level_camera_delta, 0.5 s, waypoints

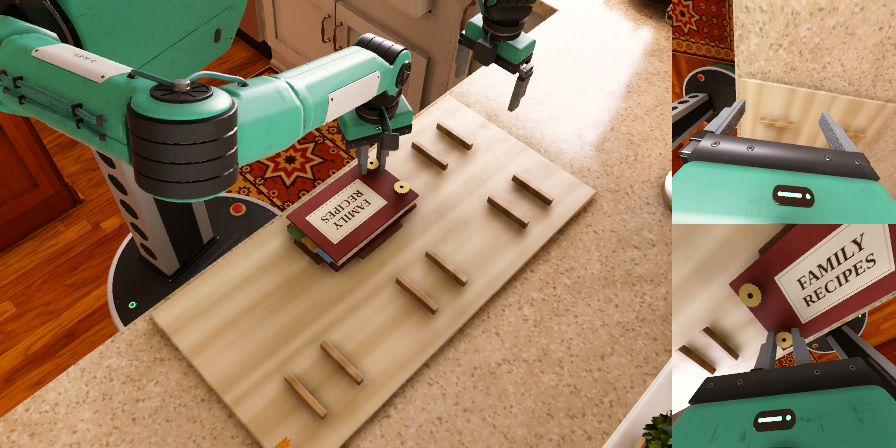R 63 775 677, 0 100 -1, -94 0 -34, 23. L 272 738 827, 1 100 -1, 69 -1 -72, 110. Base. Camera 1751, 0 82 58, 100 0 0

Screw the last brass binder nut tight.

R500500501500622498477 L500500500 B500500500
